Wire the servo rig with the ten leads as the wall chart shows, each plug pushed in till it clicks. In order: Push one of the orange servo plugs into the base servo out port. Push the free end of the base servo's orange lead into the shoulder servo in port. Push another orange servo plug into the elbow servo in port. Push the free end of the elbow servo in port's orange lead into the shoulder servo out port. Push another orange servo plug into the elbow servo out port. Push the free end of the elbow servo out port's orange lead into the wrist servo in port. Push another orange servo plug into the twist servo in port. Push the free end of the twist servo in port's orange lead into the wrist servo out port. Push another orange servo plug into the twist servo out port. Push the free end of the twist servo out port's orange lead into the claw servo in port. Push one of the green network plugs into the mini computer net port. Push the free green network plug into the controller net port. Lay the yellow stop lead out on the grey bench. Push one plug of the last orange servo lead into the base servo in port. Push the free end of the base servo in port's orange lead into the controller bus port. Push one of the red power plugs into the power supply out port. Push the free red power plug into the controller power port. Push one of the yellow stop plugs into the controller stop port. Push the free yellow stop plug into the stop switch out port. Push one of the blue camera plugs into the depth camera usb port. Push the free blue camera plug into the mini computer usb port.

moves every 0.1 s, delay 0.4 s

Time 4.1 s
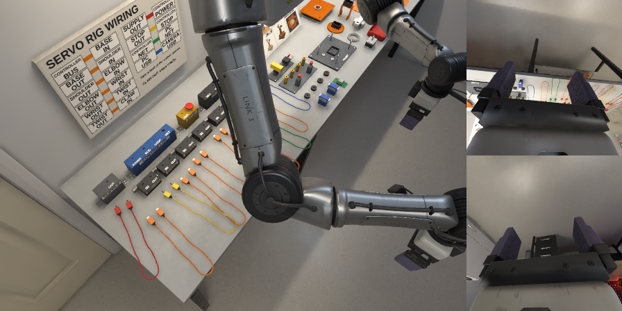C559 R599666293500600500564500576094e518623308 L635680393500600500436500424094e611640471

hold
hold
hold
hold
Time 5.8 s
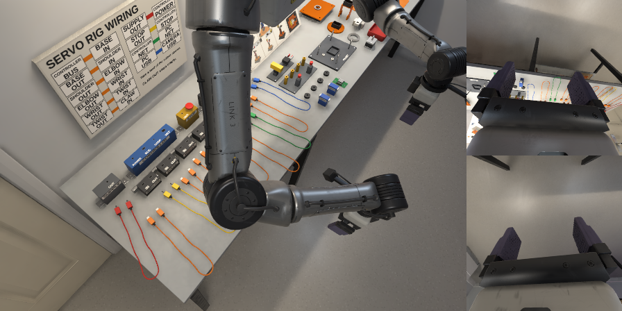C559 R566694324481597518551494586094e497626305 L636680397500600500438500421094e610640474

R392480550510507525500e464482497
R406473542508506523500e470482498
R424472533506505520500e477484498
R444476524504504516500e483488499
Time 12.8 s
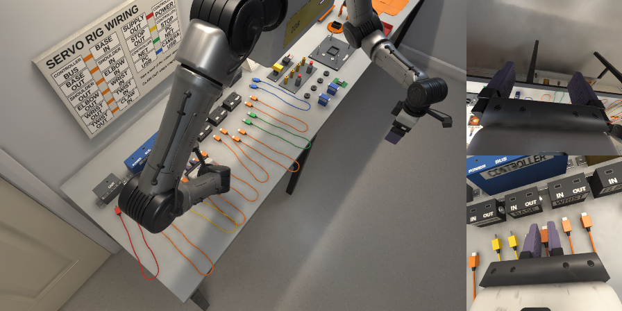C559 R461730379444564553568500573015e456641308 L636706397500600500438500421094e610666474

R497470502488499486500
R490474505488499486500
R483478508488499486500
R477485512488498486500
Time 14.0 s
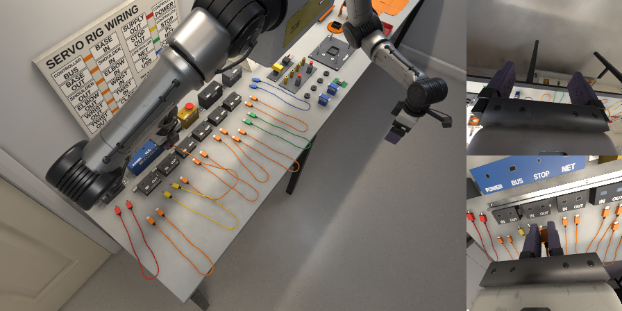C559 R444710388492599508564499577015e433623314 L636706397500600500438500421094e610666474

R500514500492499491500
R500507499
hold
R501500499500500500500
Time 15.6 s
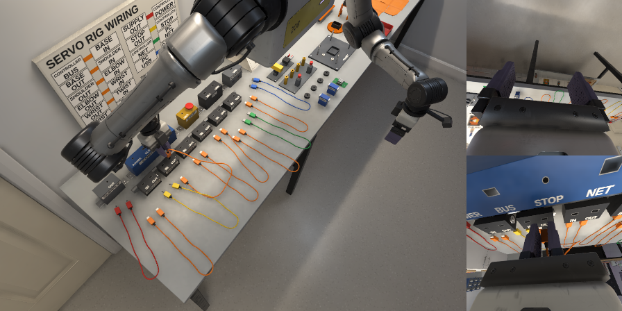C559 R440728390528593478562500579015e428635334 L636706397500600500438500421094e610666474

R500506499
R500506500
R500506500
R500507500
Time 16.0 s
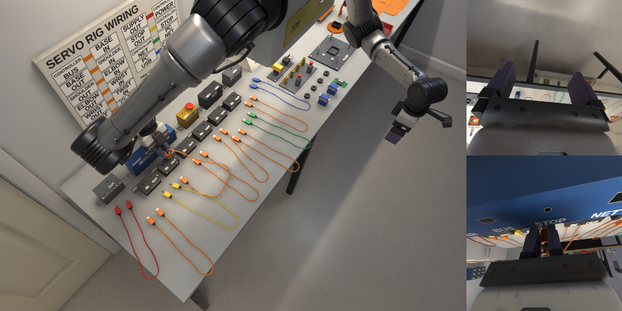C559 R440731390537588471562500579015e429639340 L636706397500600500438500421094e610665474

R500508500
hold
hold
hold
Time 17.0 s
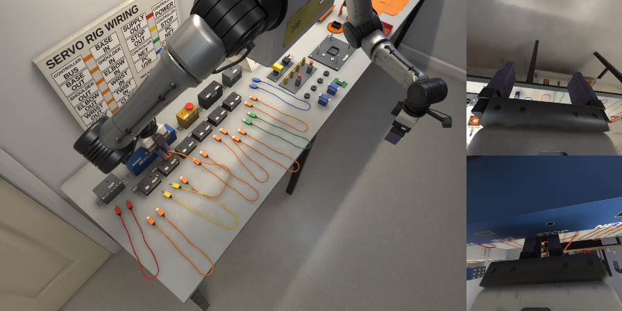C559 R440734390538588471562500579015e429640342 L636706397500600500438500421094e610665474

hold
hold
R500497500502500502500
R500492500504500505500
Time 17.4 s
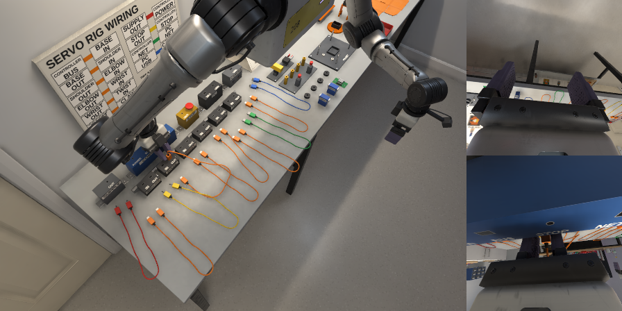C559 R440734390537588471562500579022e429640342 L636706397500600500438500421094e610666474

R499485500507500509500
R499480500510500513500
R499475500512500516500
R501473499513501516500
R503473497513501516500
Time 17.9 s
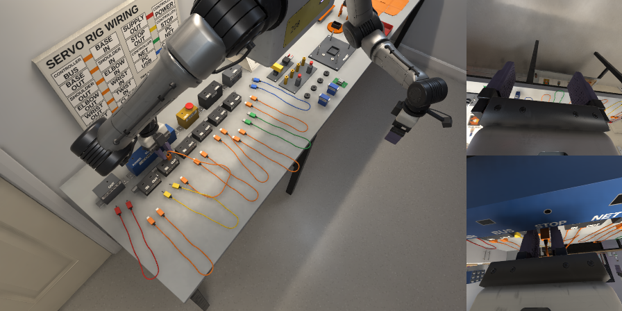C559 R440731390533591474562500579022e429639339 L636706397500600500438500421094e610665474

R505474494513500516522
R508478489513500516500e511483467
R511482485513500516500
R514487482513500516500
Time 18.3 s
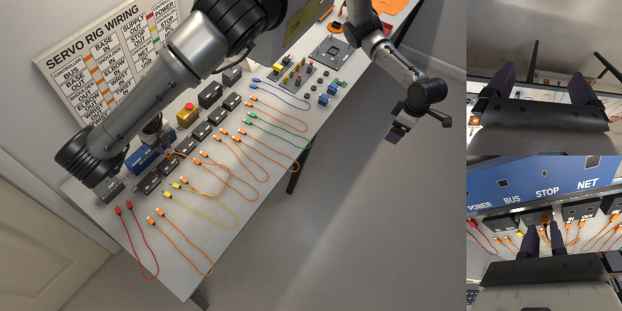C559 R440719390508599493563500578022e429629325 L636706397500600500438500421094e610665474

R515491480513501516500
R515497479512501516500
R515501480513500516500
R515505482513500516500
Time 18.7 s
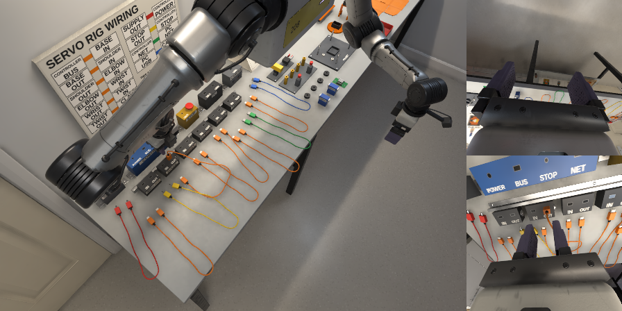C559 R444712385488599510562500578034e432623315 L636706397500600500438500421094e610666474

R514509483513501517500
R511513486513501517500
R509514490513501516500
R505511495511500514500
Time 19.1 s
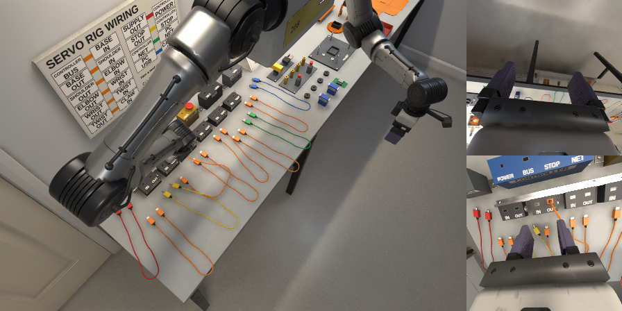C559 R450711377467590528563499578044e439620305 L636706397500600500438500421094e610666474

R503507498508500511500
R501503499505500506500
hold
hold
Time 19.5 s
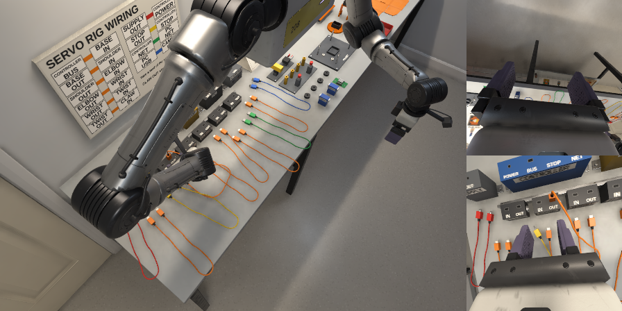C559 R454716371448574543564500577044e446624302 L636706397500600500438500421094e610666474

hold
hold
R500509500504501506481
R501519500508502511500e518522504
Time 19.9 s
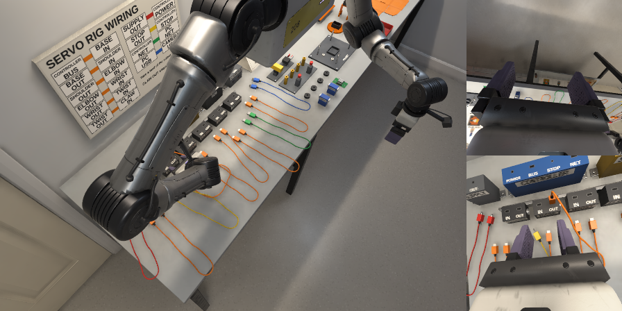C559 R455717371443567548564500577044e450628302 L636706397500600500438500421094e610666474

R504531500510502513500
R503537500510502512500
R502536500507502507500
R500531500
R500522499
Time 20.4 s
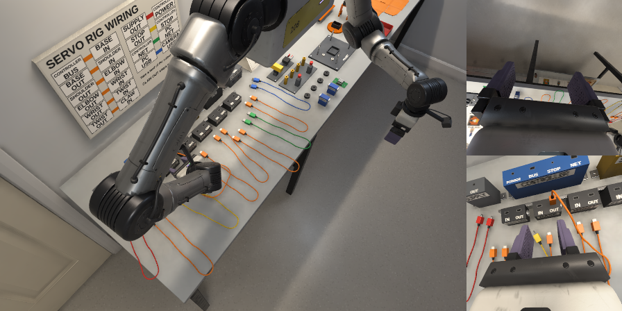C559 R455721371439560552565500576042e453632302 L636706396500600500438500421094e610666474

R500513500
R500506500
hold
hold
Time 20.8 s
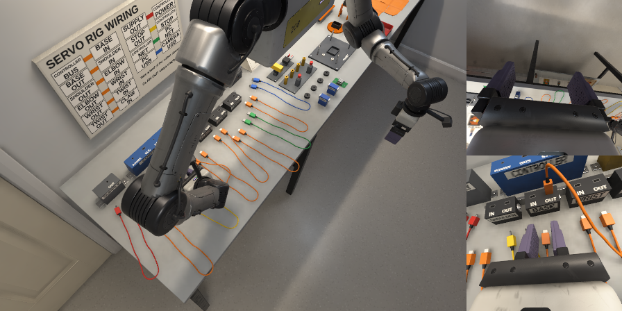C559 R456737371434547559567500575025e461646310 L636706397500600500438500421094e610666474

R500500500500500500475
hold
hold
hold
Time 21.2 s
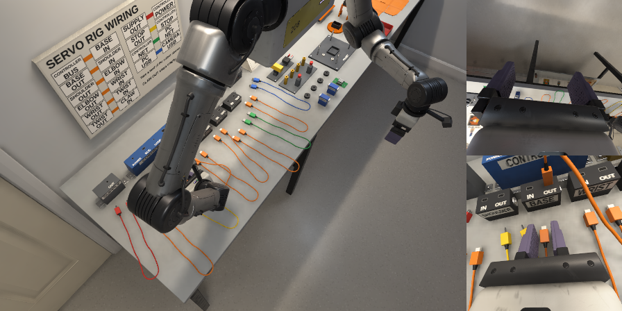C559 R456739371434547559566500575025e462647310 L636706397500600500438500421094e610666474

hold
hold
hold
hold
R500496500498499499500
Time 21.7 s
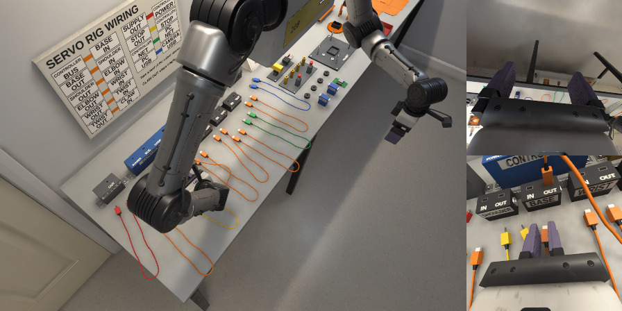C559 R456739371434547559566500575015e462647310 L636706397500600500438500421094e610666474

R499490501496499496500
R498481501493500492500
R497473501491500488500
R497468501489499486500
R498465502488499486500
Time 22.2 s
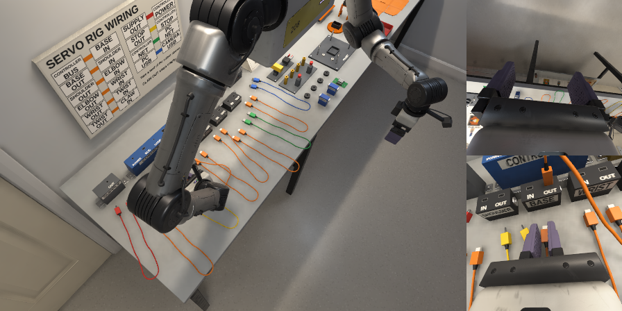C559 R456738371434549557566500575015e461645309 L636706397500600500438500421094e610666474

R498464502488500486500
R497464501489500485500
R491467499489499485500
R484471497488499486500
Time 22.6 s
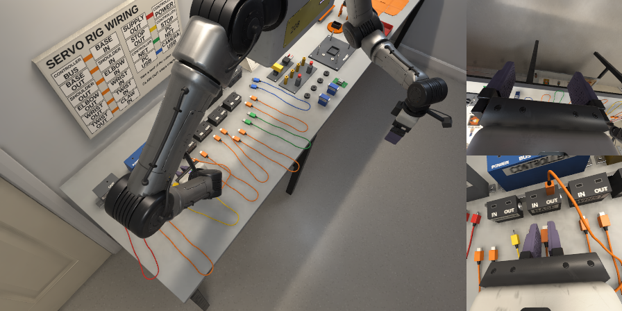C559 R455728371442564550565500576015e454635305 L636706396500600500438500421094e610666474

R474478495488500486500
R468486493488500485500
R464493492488499485500
R462499491488499485500
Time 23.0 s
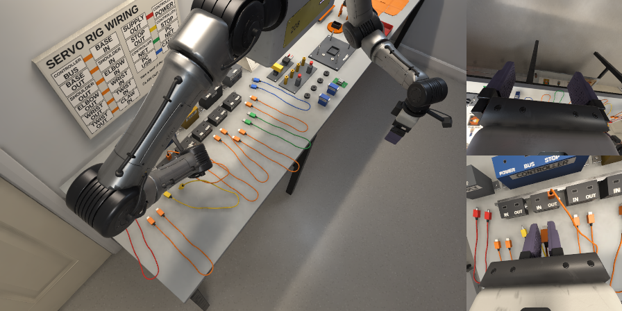C559 R453714371457583537564499576015e444621301 L636706397500600500438500421094e610666474

R462505491488499485500
R463510491488499486500
R468518492489499486500
R473524493488499485500
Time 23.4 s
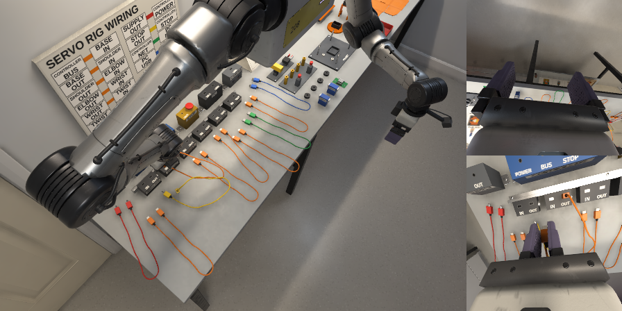C559 R441707369475595521564500577015e436608302 L636706397500600500438500421094e610666474

R483530495488499485500e492527522
R492531499489499486500
R499525499490499488500
R500516500492500491500
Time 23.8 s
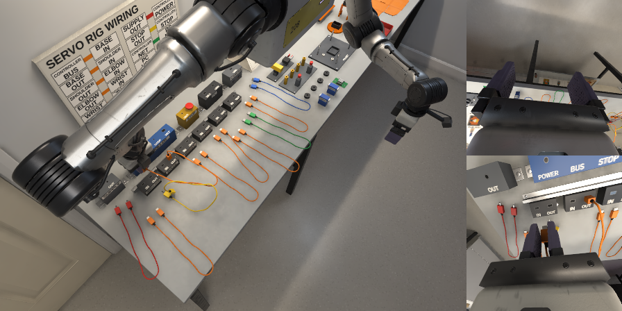C559 R425711365495600504563500578015e432607306 L636706397500600500438500421094e610666474

R500507499495500495500
hold
hold
R500500500
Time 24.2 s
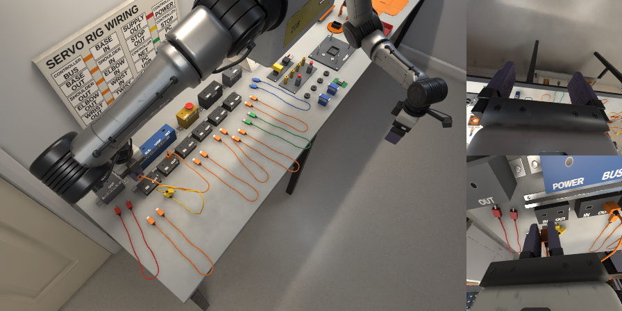C559 R421723364515598489562500579015e429618315 L636706397500600500438500421094e610666474

hold
hold
hold
R499505500496500494500
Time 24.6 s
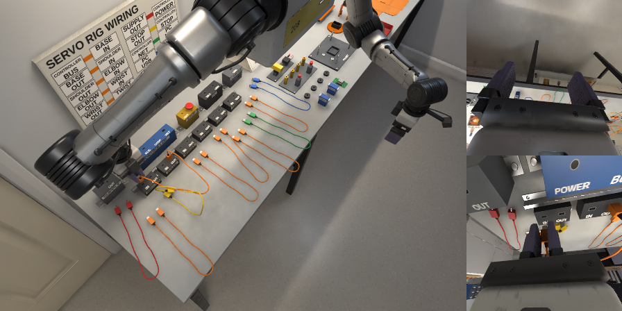C559 R421725364520597484562500579015e428620318 L636706397500600500438500421094e610666474

R498511501492500489500
R498513503490500487500
R498512503490500488500
R499509501493500492500
R500507501
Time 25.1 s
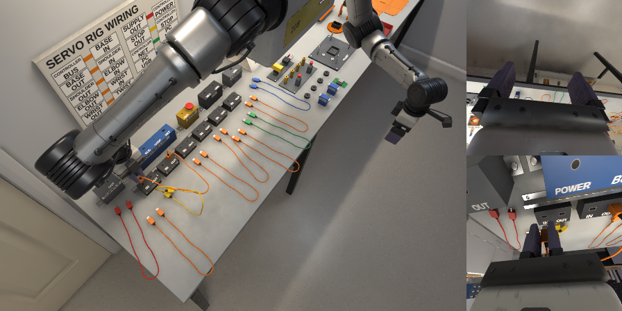C559 R421725364522596482562500579015e428621319 L636706396500600500438500421094e610666474

R500506499
R500506499
R500505500
R500506500
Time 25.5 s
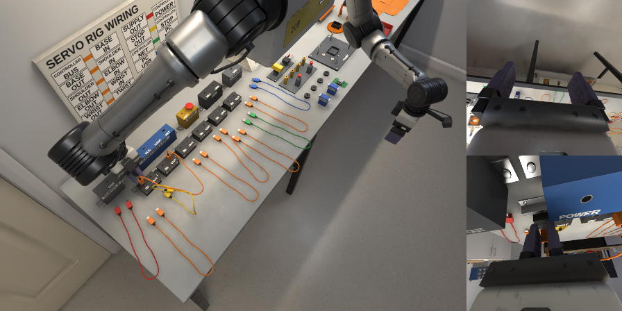C559 R420731365538588470562500579015e426629330 L636706397500600500438500421094e610666474

R500508500
R501508500
R500506500
hold
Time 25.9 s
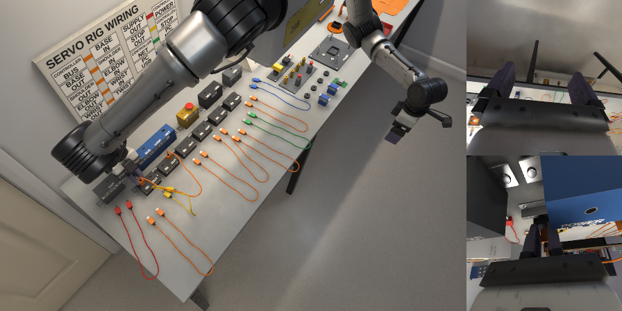C559 R420732365538588470562500579015e426630331 L636706397500600500438500421094e610666474

hold
hold
R501503500501500501515
R501501500501500501507
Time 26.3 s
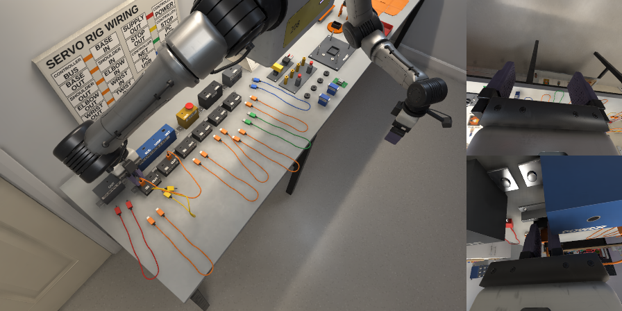C559 R420734365538587470562500579015e427631332 L636706396500600500438500421094e610666474

hold
R500500500
hold
hold
hold
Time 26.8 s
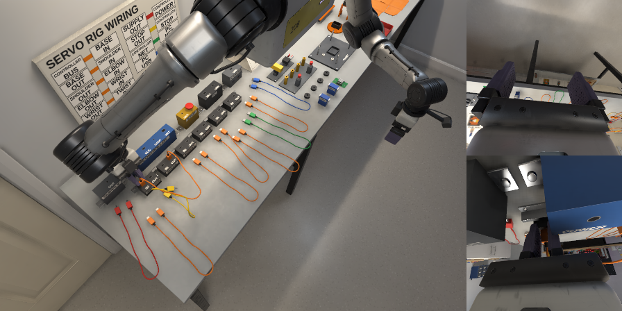C559 R420734365538587470562500579016e427631332 L636706397500600500438500421094e610666474

hold
hold
R500496500502500502500
R500489500504500505500
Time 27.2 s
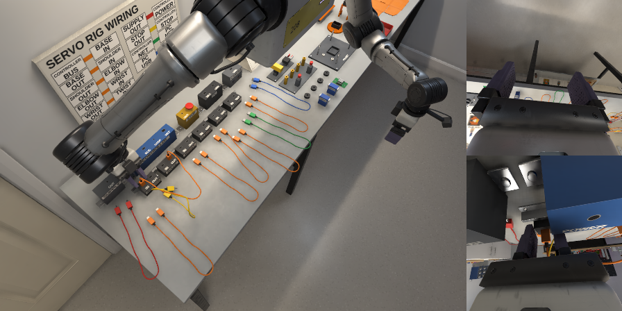C559 R420733365538588470562500579026e427631331 L636706397500600500438500421094e610666474

R500478500506500509500
R500469501509500513500
R506466505511500514500
R515469510512500515500e508474469
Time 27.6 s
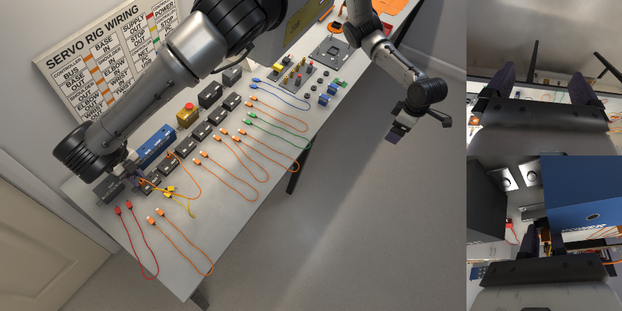C559 R420733365537588471562500579022e427630330 L636706397500600500438500421094e610666474

R524477517512500515500
R530484521512500515522
R533490523512500514500
R534493522512500514500
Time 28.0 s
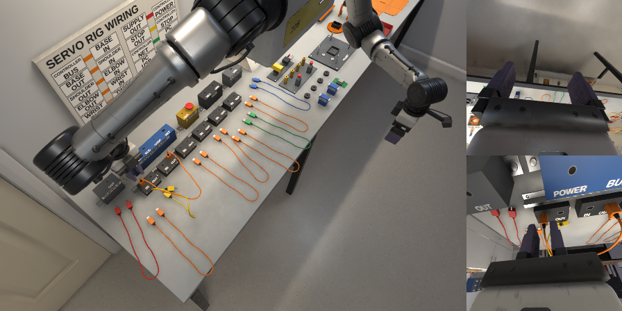C559 R421721366521596482562501579022e427619319 L636706396500600500438500421094e610666474

R534496522512500515500
R534498522512500515500
R534500523512500515500e517527500
R533501523511500516500
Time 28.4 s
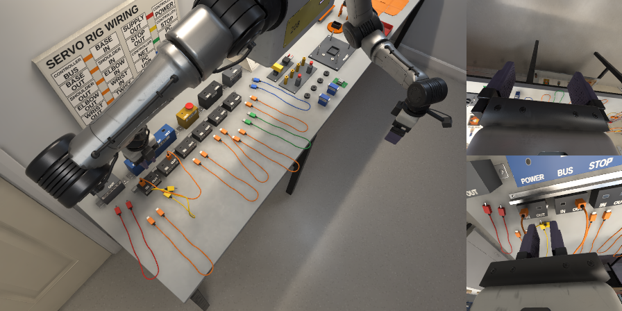C559 R432714374500600499562500579022e430615311 L636706397500600500438500421094e610666474

R533503522511500516500
R533504522512500515500
R533507521512500515500
R532509520512500516500
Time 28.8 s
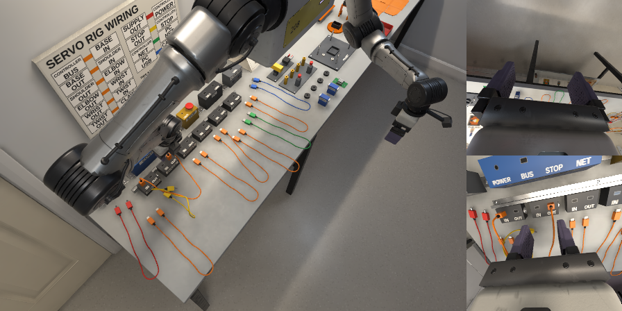C559 R446712383479596516562500579044e435622310 L636706397500600500438500421094e610666474

R529512518512500516500
R525514515512500515500
R517513509510500513500
R509510504508500510500
